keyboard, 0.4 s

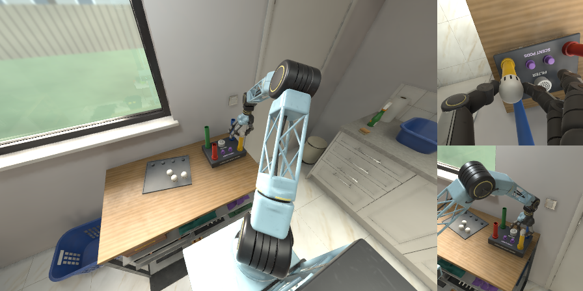R 180 700 861, -6 100 0, -99 -6 -15, 36, tips 0 -30 175, 30 95 177, 0 30 177, -30 95 176. Base. Camera 938, 0 69 72, 100 0 0

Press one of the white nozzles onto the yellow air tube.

> f1 w1 z2 thumb 0 -35 14 middle 0 51 25
